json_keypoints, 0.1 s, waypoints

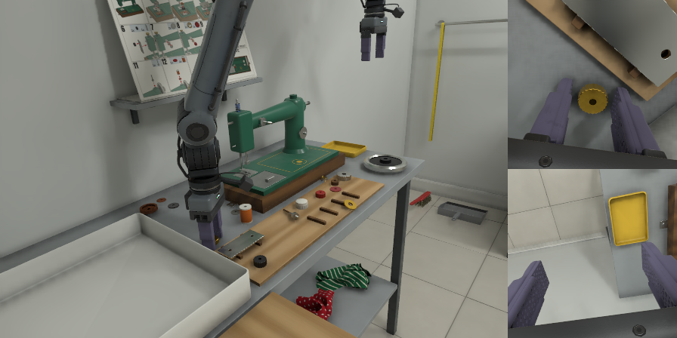R 159 -365 331, 0 0 -100, 0 100 0, 94. L 136 434 16, 1 0 -100, -51 86 0, 41. Base. Camera -430 854 449, 66 -66 -36, -73 -68 -7
{"right": {"points": [158.8, -365.3, 450.9, 158.6, -422.0, 330.7, 158.5, -308.0, 331.0]}, "left": {"points": [135.0, 433.7, 135.6, 120.2, 460.0, 15.6, 151.0, 407.7, 15.7]}, "base": [0.0, 0.0, 0.000]}

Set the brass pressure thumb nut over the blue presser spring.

{"right": {"points": [160.1, -365.1, 450.8, 158.6, -422.1, 330.8, 158.5, -308.1, 330.9]}, "left": {"points": [134.6, 434.0, 135.9, 121.1, 457.7, 15.9, 149.3, 410.9, 15.9]}, "base": [0.5, -0.7, 0.000]}
